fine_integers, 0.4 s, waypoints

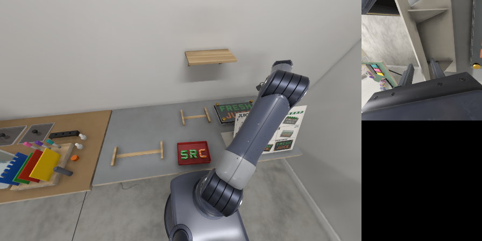R 388 -418 250, -50 0 -87, 87 0 -50, 44. Base. Head -8 52. Camera 16 141 749, 61 -8 -79, -14 -99 0
38844,-41750,24984,-19245,-19320,5135,4441,0,0,0,-1390,9093

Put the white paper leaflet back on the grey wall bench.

40368,-41213,29814,-20235,-20328,3615,8441,0,1,0,-1378,9087
